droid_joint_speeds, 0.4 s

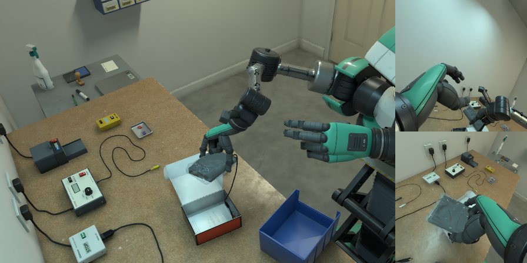R joints 121 41 -92 91 72 -100 124, 602 -195 1125, 31 27 -91, 35 -93 -15, 50, tips 14 5 124, 15 95 126, 6 45 63, -10 43 56, -22 42 51. L joints 77 28 -20 110 59 -62 69, 525 33 1362, 24 -92 -31, -88 -7 -47, 46, tips 15 -16 124, 24 -77 125, 6 -77 125, -10 -40 66, -21 -39 60. Torso joints 227. Camera 967 457 1862, -34 -69 -63, -85 52 -11

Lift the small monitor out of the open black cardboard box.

[0.16, 0.26, 0.28, 0.09, 0.21, 0.31, -0.56, 0.63, 0.000, 0.000, 0.000, 0.000, 0.000, 0.000, 0.000, 0.000, 0.000, 0.000, 0.000, 0.000, 0.000, 0.000, 0.000, 0.18, -0.07, -0.07, -0.23, 0.44, 0.09, -0.80, 0.52, 0.000, 0.000, 0.000, 0.000, 0.000, 0.000, 0.000, 0.000, 0.000, 0.000, 0.000, 0.000, 0.000, 0.000, 0.000, -0.001]
